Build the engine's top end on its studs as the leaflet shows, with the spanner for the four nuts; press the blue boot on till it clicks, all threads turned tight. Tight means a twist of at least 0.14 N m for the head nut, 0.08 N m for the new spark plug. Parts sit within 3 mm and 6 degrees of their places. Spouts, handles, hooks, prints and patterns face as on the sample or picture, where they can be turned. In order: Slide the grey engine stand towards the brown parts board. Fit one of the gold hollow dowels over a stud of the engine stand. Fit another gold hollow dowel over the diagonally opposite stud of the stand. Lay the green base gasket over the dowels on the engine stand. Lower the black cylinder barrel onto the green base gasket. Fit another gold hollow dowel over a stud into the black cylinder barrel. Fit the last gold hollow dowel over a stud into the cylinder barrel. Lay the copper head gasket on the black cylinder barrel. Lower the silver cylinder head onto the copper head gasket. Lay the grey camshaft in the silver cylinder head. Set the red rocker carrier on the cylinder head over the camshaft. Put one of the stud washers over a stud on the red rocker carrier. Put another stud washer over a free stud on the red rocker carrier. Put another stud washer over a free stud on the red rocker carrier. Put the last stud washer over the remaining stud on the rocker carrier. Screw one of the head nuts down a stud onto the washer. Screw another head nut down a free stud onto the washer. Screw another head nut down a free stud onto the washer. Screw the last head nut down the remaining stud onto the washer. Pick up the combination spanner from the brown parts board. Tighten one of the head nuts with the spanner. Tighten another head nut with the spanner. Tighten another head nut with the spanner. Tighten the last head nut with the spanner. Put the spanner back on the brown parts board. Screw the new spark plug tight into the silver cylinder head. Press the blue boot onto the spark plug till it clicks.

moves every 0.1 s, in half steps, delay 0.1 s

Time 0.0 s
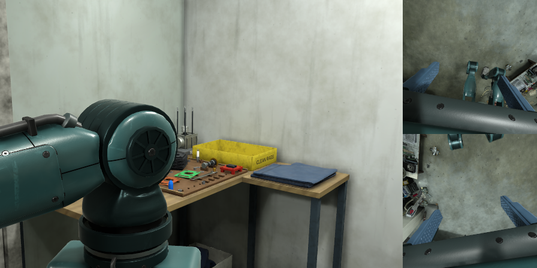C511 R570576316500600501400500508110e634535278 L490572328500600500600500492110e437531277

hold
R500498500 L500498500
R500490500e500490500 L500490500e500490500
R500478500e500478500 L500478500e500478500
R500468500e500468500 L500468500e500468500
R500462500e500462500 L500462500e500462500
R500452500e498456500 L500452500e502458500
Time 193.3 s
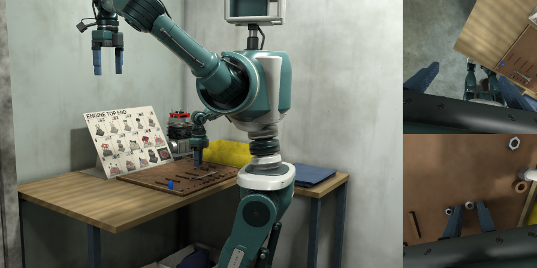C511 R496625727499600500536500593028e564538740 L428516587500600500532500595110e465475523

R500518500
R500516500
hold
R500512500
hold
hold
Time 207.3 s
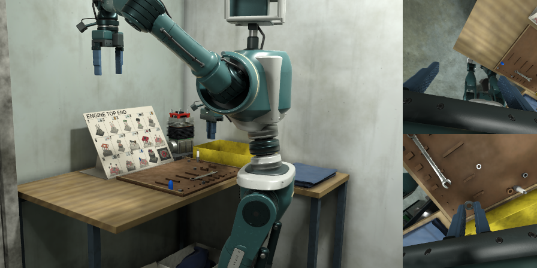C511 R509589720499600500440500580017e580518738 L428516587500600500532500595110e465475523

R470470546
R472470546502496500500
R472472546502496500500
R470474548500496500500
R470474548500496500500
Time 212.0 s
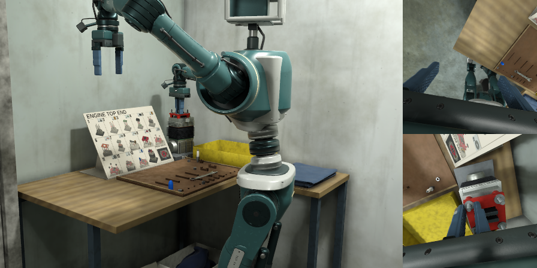C511 R471572782499600501430499571017e532528738 L428516587500600500532500595110e465475523

hold
hold
R500498500
R500496500
R500488500
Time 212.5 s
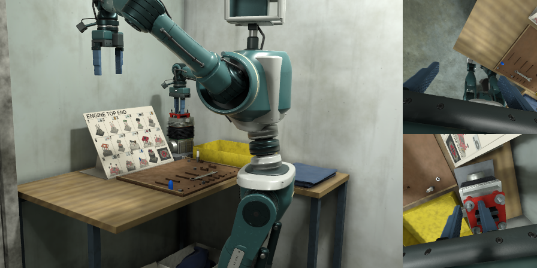C511 R471572782499600501430499571031e532528738 L428516587500600500532500595110e465475523

R500476500
R502458490
R506446477
R513458445500502500500
R522478417
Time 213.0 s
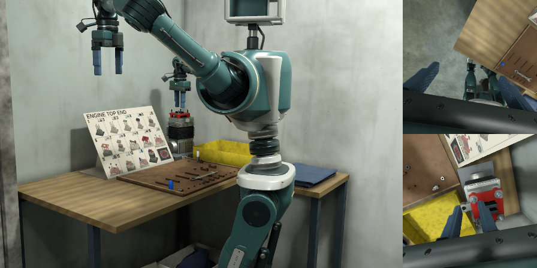C511 R472562779499600501430499571031e533526739 L428516587500600500532500595110e465475523

R528498397498504500500
R529508387498506500500
R530516383498506500500
R530522381498508500500
R530526381498508500500
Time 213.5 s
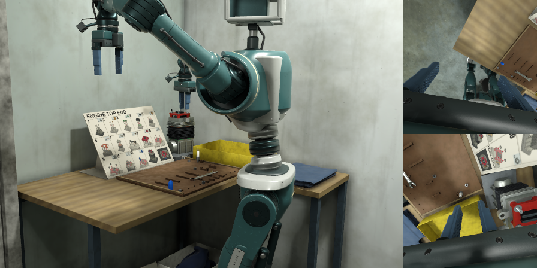C511 R480564747499600501434498575031e554528742 L428516587500600500532500595110e465475523

R530530383498508500500
R530534385498508500500
R530536385498510500500
R530540385496510499500
R528544385496510499500
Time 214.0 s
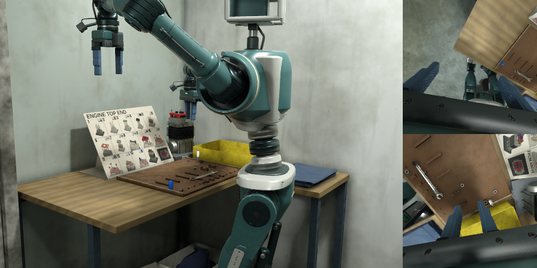C511 R488571720499600501440498580031e559529742 L428516587500600500532500595110e465475523

R527548387498508500500
R527550391498508500500
R526554393498508500500e461534493
R528558397498510500500
R525564401500508500500
